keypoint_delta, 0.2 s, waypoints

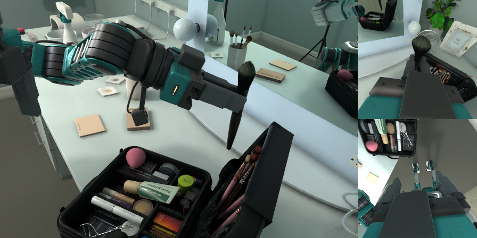R -226 242 317, 0 100 0, -20 0 -98, 94. L 99 241 412, 92 39 3, 3 2 -100, 18. Camera 537, 2 57 82, 100 -3 0

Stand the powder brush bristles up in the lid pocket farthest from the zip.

R500500500 L500500500500500518501501484
